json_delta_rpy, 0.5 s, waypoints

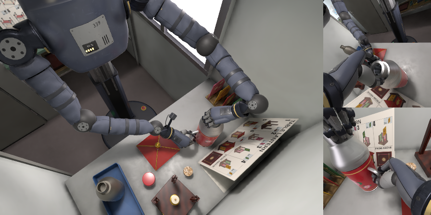R 512 202 114, 0 77 -64, 100 0 0, 0, tips 16 40 124, 24 49 125, 6 48 125, -10 41 61, -21 40 55. L 540 279 259, 0 0 -100, 65 76 0, 52, tips 14 -13 124, 21 -81 126, 3 -79 126, -12 -73 122, -27 -75 109. Base. Camera 690 -97 1064, -38 24 -89, 58 82 -2

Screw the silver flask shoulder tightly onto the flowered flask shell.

{"right": {"position": {"x": -0.1, "y": -0.1, "z": 0.3}, "rotation": {"roll": -0.1, "pitch": 0.0, "yaw": -0.1}, "thumb": {"thumb_x": -0.3, "thumb_y": 5.0, "thumb_z": -1.0}, "index": {"index_x": -1.0, "index_y": 0.0, "index_z": 0.0}, "middle": {"middle_x": 0.0, "middle_y": 0.0, "middle_z": -1.0}, "ring": {"ring_x": -0.1, "ring_y": 0.1, "ring_z": -0.1}, "little": {"little_x": 0.3, "little_y": 0.0, "little_z": -0.2}}, "left": {"position": {"x": -0.6, "y": 0.1, "z": 0.8}, "rotation": {"roll": 0.5, "pitch": -0.2, "yaw": 16.8}, "grip": 0.73, "thumb": {"thumb_x": 0.6, "thumb_y": 10.6, "thumb_z": 0.1}, "index": {"index_x": 0.0, "index_y": -8.2, "index_z": 0.0}, "middle": {"middle_x": -0.1, "middle_y": -8.4, "middle_z": 0.0}, "ring": {"ring_x": 0.0, "ring_y": -16.1, "ring_z": 0.0}, "little": {"little_x": 0.0, "little_y": -15.2, "little_z": 0.1}}}
